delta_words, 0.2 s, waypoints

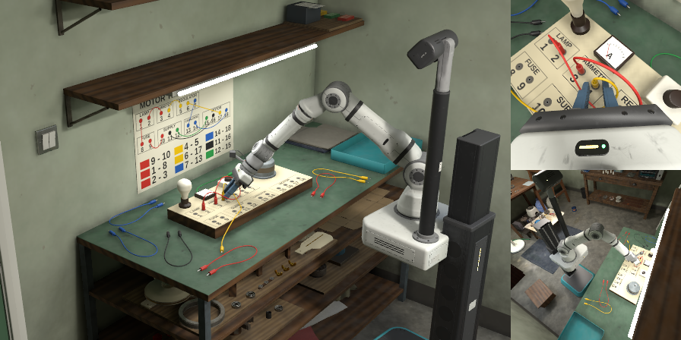R -104 1267 2654, -63 77 -11, -18 -1 98, 24. Base. Camera 1337, 0 40 92, 100 -1 0

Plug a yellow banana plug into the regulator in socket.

R right 14 up 18 away 2 tipaway 0
